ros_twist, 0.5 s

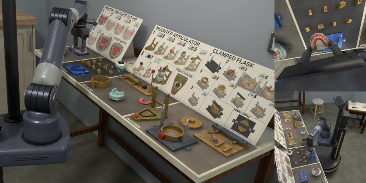R 258 559 109, 0 -1 -100, 48 -88 1, 64. Base. Camera 77 -1269 690, 26 88 -41, 97 -24 10

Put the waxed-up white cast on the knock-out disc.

twist: {linear: {x: 0.063, y: -0.157, z: 0.012}, angular: {x: 0.01, y: -0.01, z: -0.68}}
gripper: {position: 0.054}
cmd_vel: {linear: {x: 0.000, y: 0.000}, angular: {z: 0.000}}
